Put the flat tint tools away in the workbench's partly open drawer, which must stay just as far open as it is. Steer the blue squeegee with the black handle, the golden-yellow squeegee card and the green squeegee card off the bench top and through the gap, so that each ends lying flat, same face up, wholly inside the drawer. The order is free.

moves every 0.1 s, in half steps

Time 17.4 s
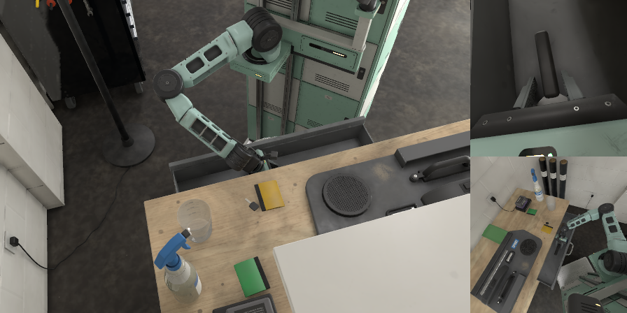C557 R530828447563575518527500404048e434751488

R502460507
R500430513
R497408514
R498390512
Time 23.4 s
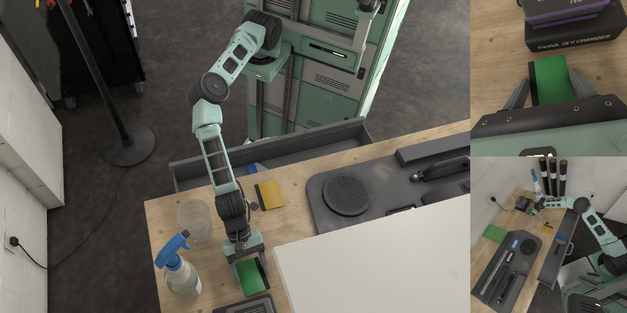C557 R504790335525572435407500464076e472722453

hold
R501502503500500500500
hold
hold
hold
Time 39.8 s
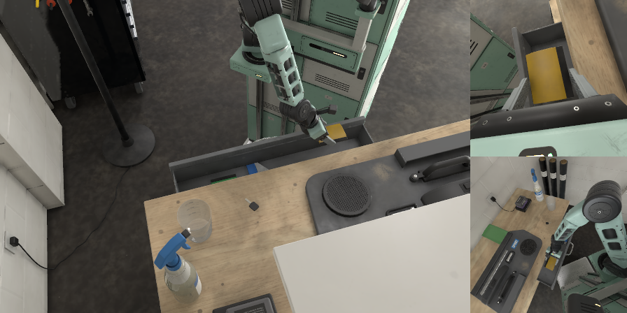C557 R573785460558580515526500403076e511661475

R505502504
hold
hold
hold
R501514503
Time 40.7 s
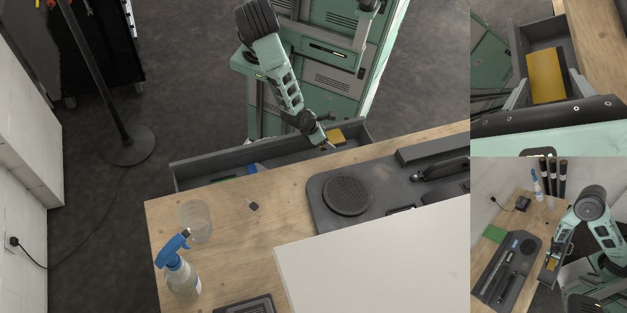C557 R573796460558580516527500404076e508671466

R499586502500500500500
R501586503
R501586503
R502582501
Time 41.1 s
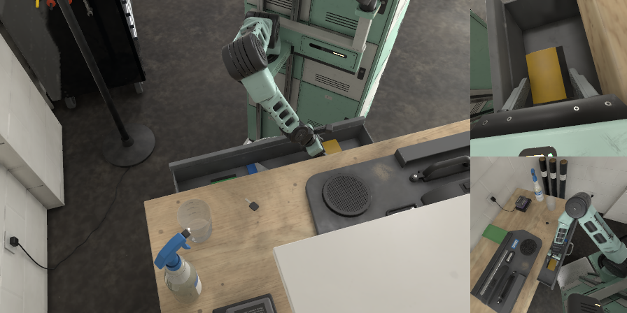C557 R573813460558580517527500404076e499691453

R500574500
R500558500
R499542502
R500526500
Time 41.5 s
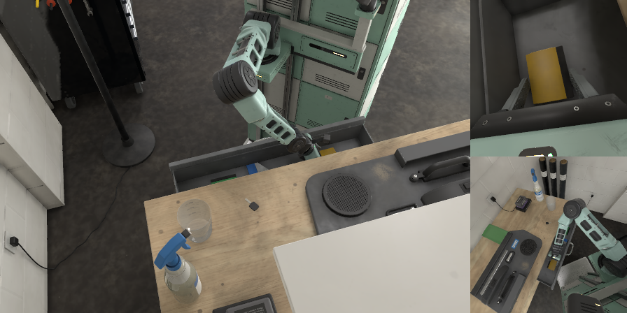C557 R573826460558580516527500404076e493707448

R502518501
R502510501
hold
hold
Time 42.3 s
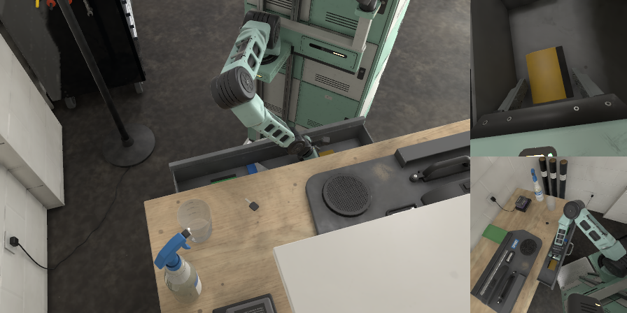C557 R573828460558580516527500404086e492711448

R502496501
R502480501
R502460501
R501434503
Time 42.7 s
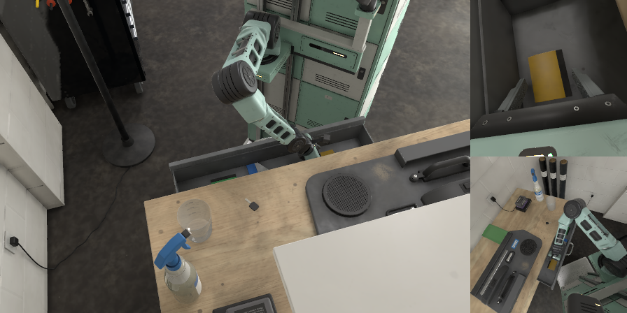C557 R573823460558580516527500404086e493706449

R501412503
R502394501e564362553
R502388501e572358571
R502382501
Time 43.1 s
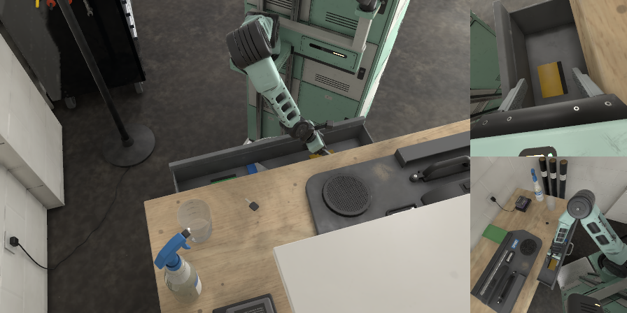C557 R573802460558580516527500404086e504681458

R501382503500500500524
R501382503
R500384506
R499390508
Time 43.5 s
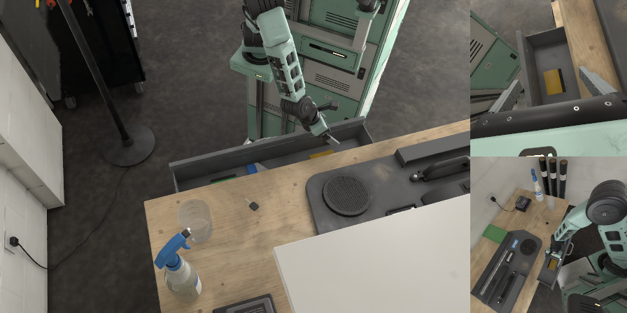C557 R573779461558580516527499404110e513658479

R500404513
R498426512
R498450510
R500476506
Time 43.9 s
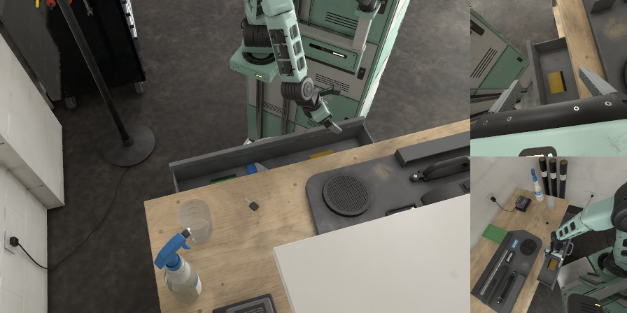C557 R572765463558580516527500404110e515649495

R501490503
hold
hold
hold
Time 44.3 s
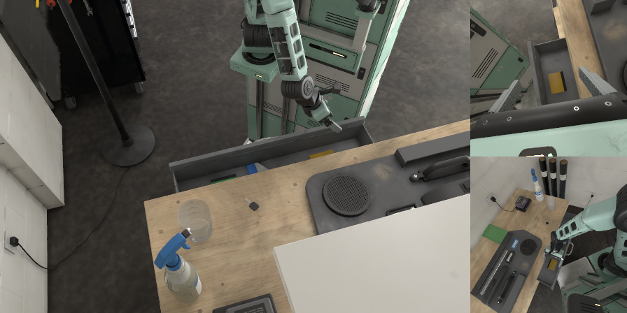C557 R572765463558580516527500404110e515648496

hold
hold
hold
hold
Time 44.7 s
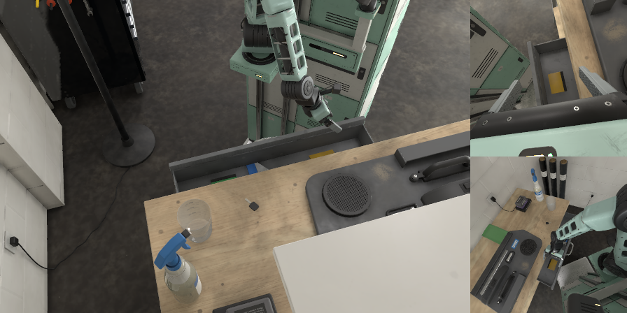C557 R572765463558580516527500404110e515648496

done
